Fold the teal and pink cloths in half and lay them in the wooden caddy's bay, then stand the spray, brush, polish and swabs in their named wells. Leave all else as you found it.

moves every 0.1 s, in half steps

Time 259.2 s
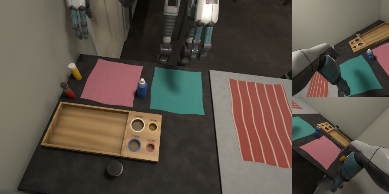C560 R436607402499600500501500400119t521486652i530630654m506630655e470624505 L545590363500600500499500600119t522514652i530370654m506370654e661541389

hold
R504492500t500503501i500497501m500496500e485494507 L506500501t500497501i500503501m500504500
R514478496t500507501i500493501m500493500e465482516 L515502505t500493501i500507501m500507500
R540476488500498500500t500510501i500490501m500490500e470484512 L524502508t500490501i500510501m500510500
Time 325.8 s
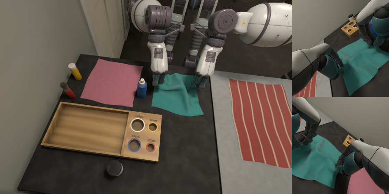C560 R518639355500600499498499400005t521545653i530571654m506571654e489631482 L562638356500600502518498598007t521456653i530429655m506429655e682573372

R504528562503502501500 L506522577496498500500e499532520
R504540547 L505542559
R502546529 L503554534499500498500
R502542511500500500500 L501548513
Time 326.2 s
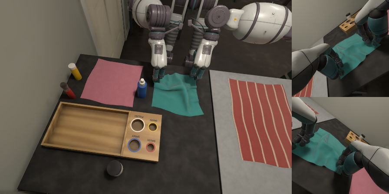C560 R519646366500600500497500400006t521545653i530571654m506571654e490630495 L563645368500600500517500599007t521456653i530429655m506429655e682580377

R500530500 L501534502
R500520500 L500520500500500500500
R500508500 L500510500
hold
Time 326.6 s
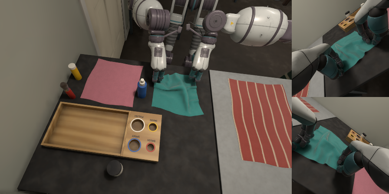C560 R519649366500600499497499400005t521545653i530571654m506571654e490630497 L563649369500600499516501599006t521456653i530429654m506429655e682581378

hold
hold
Rt501499500 L500506500
R499504498
Rt501498501i500499500 L500504500t501499501
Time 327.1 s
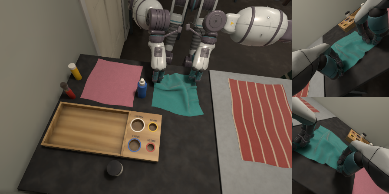C560 R519649366500600499497499400005t521545653i530572654m506571654e490630497 L563649369500600499516501599007t521456653i530429654m506429655e682582378

R499502498
L500502500
Lt501500500
R500502504 L505504504
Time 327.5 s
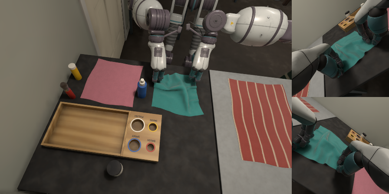C560 R519649366500600499497499400005t522545653i530571654m506571654e490630497 L563649369500600500517500599006t521455654i530429655m506429655e682582378

R503502515 L508504509
R504502521 L510502512t501501500
R505502523 L510502515
R505502523 L511502517t499503500
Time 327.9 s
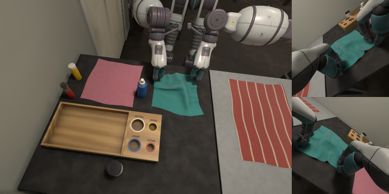C560 R519649370500600499497499400005t522545653i530571655m506571654e490630501 L565649371500600500517500599005t523454653i530429655m506429655e683582380

R502504522t500498500 L510504515
R502504522 L510504512t499503500
R502502522t499497501 L511502514
R505502523t499496501 L512504516t499502501
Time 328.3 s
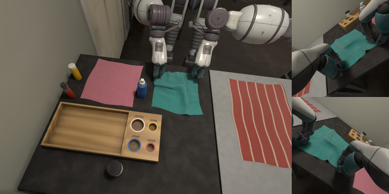C560 R520649374500600499497499400005t522546653i530571655m506571654e490629505 L567649374500600500517500599007t522456653i530429655m506428655e685582381

R503504524t499496501 L511504514t499502501m500501499
R503504524 L511504514
R502504522 L511504514t498503501
R502504522t499495501 L511504514
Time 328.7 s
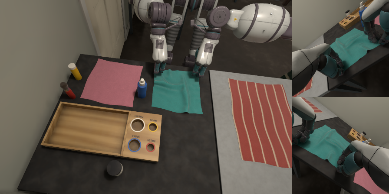C560 R521649378500600499497499400004t521546653i530571655m506571654e490628510 L568649376500600500517500599005t522454653i530428655m506429654e687582383

R503504524 L511504514
R503504524 L512504516t498505501m500499501
R505504523t500494502 L512502516t498505501
R504504517t500494502 Lt498505501
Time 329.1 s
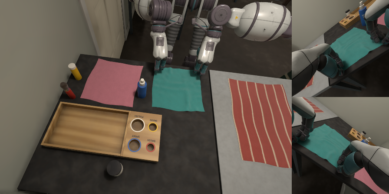C560 R521649382500600499497499400005t521546653i530571655m506571654e490627514 L571649379500600500517500599006t521455653i530428655m506428655e689582385

L503504505
Lt498504501
hold
Rt500493501i500501500m500501500 L500502500t499505501i500499500
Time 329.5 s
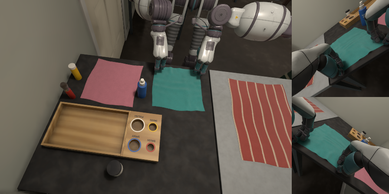C560 R522649383500600499497499400005t521546653i530571655m506571654e490626515 L571649380500600500516500599007t521455653i530428655m506428655e689583385

R501492502t500488501i500505500m500505500 L500492500t499509500i500496500m500496499
R500478500t501483501i500508500m500508501 L502476499t499513500i500493500m500492499
R499466484i500510500m500510501 L497464485t500511500i500490500m500489500
R500464467t500494499i500510500m500510500 L493464467500498500500t501507500i500490500m500490501e496478479
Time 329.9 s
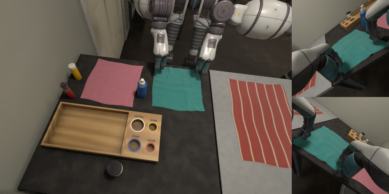C560 R522644382500600499497499400030t522530654i530580654m506580655e490627513 L571643378500600500516500599028t520468654i530420655m506419654e689582384

R500478448t500500499 L490480447e492476477
R498492437 L489492435500498500500t501501500m500497500e493480478
R497500433 L488500434500498500500t501500500e493484481
R498500435 L487500435500498500500e491486482
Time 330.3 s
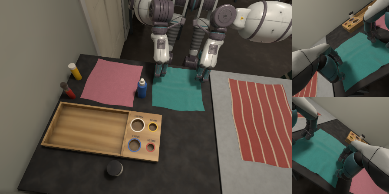C560 R521642369500600500497500400034t522531653i530585655m506585654e491630499 L568642365500600500515500599035t521470654i530415655m506415655e688577379

R498498435500500500500 L487498435e489486483
R499502436 L488500437500498500500e490488485
R499508451 L492510450e492494491
R501516468 L496516467e495500496
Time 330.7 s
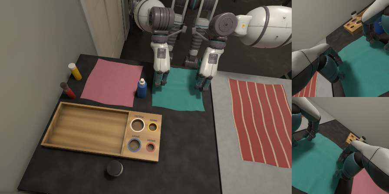C560 R521643357500600500497500400034t522531653i530585655m506585654e492631486 L566643353501600500514500599035t521470654i530415655m506415655e685575376

R500516488 L499516487
hold
hold
hold
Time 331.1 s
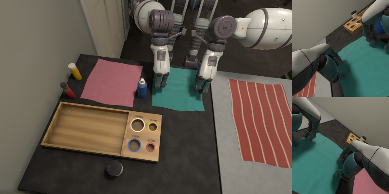C560 R521644356500600500497500400034t522531653i530585655m506585654e492632485 L566644352500600500514500599035t521470654i530415655m506415655e685575376

hold
hold
R500506500 L500504500
R500514500500502500500 L500514500
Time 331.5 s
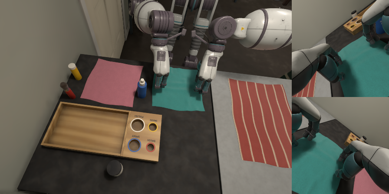C560 R521645356500600500497500400034t522531653i530585655m506585654e492632485 L566644352500600500514500599035t521470654i530415655m506415655e685576376

R500524500 L499522498
R502526499 L501526497
R500522500 L501524497
R500516500 L500518500500502500500
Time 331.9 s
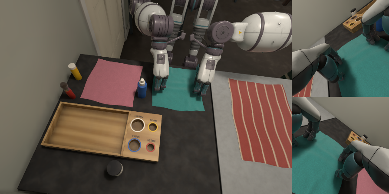C560 R521649356500600499496499400034t522531653i530585654m506585654e493632487 L566649352500600500514500599035t521470653i530415655m506415654e685577377

R499514503
R500512500
R500510500 L502508499t501500500
R500508500
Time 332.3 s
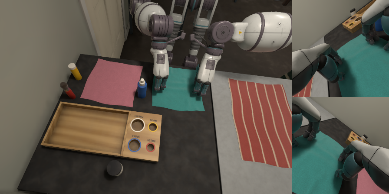C560 R521649356500600499496499400034t522531653i530585654m506585654e493632487 L566649352500600500515500599035t521469653i530415655m506414654e685577377

Rt499500500 L502506499500500500500
R500506500
Rm500500501
hold
Lm500501500
hold
Li499501500
Rt499500501
hold
R498506501t500502500i500498500m500497500 L501504502t501497500i500503500m500503500
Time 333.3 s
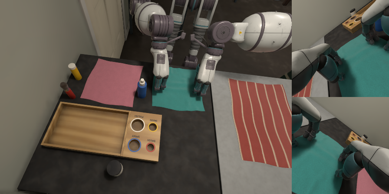C560 R521649356500600500496500400033t521531654i530585654m506585655e493632487 L566649352500600500515500599034t521469653i529415655m506415654e685577377

R498506504t500505500i500496500m500494500 L502506503t500495500i500505500m500505500
R499506506t500506499i500496500 L502506506t500495500m500505500
R500506507i500496500m500494500 L503506508t500494500i500507500m500505500
R500506507t500506499i500495500m500494499 L501508509t500494500i500507500m500505500
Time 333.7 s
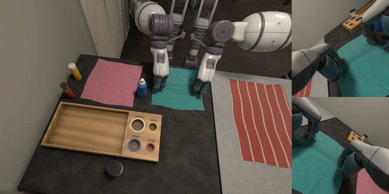C560 R521649357500600500496500400024t522536653i530580655m506579655e493632488 L566648353500600500515500599026t521465654i529417656m506421655e685578378

R500506507t500504500m500494499 L501508509t500494500i500505499m500505500
R501506509t500503500i500495500m500494499 L502508511t500494500i500503499m500505500
R501508509t500503500i500495500m500495500 L502506511t500494500m500505500
R501508509t500504500i500493499m500496500 L501506509t500495500m500505500
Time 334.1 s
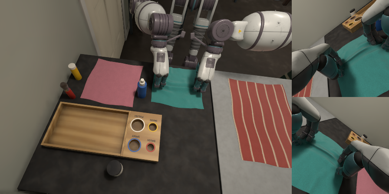C560 R521649358500600499496499400015t522540653i530580656m506572654e493632489 L566649354500600500515500599014t521457654i529419655m506428655e685578378

R501508509i500491499m500495500 L500506507t500495500m500505500
R501506509503500501500t500504500i500491499m500495500 L501506509t500495500m500505500
R499506510t500504500i500492499m500495500 L501506509t500495500m500506500
R501508509t500504500i500491499m500495500 Lt500495500m500506500
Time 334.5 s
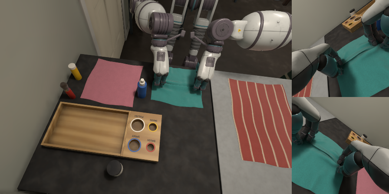C560 R521649360500600499496499400004t522545653i530573655m506567655e493632491 L566649356500600500515500599006t521452654i529418655m506434655e686579379

Rt500504500i500492499m500495500 L500506504t500495500m500506500
R500506504t500504500i500491499m500494500 Lt500494499
Rt499505500i500491498 Lt501495499i500505499m500502499
Rt500505500i500493499m500498499 Lt502485495i500511497m501505497
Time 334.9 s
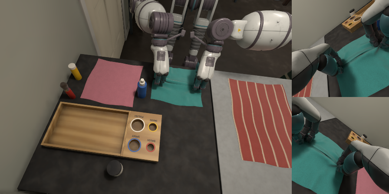C560 R521649360500600499496499400000t522546654i530566655m506565656e493632491 L566648356500600500515500599001t521449654i529419655m505437655e685579379

Rt500504499i500495499m500496498 Lt503476490i500517495m501509495
Rt501515495i499489496m501492496 Lt503473488i500518494m501510495
R499508503t503525491i499482493m501488495 L501506502
Rt503531487i498480491m501488494
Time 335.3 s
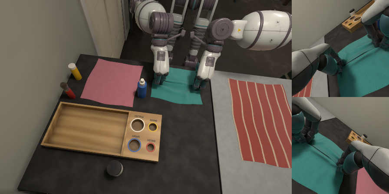C560 R521649360500600499496499400000t521547654i531561654m506561655e493632491 L566648356500600500515500599000t523441651i530425654m506442653e685579379

Ri498482492
hold
Ri496489495
hold
